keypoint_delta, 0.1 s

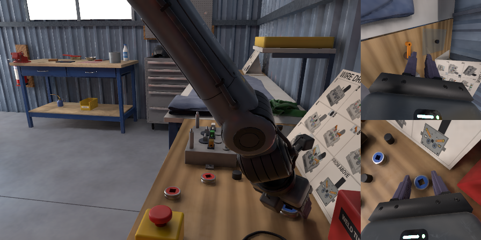R 236 338 457, 49 75 45, 68 0 -74, 53. L 179 202 1033, 61 79 -10, 67 -58 -46, 24. Base. Camera 359, 0 31 95, 100 0 0

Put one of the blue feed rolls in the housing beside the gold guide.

R500500500527500471473500530 L500500500 B500500500
